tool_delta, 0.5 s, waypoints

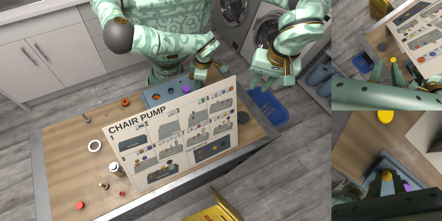R 124 649 495, 0 100 0, -21 0 -98, 26. L 279 473 345, -1 100 0, -93 -1 36, 24. Base. Camera 729, -3 87 49, 100 3 0

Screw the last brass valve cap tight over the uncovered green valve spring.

R501499501500500633495 L500499500 B500500500
